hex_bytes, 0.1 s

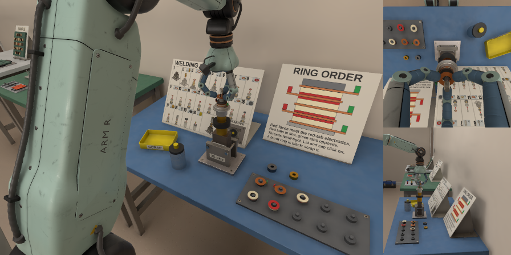R 65 299 586, 0 100 -1, -45 1 90, 25, tips 0 -22 132, 17 10 132, -17 10 132. Base. Camera 559, -5 57 82, 100 8 0

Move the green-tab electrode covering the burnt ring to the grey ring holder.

7FF8007F8800800800EDE800800800800800800800800800800800800
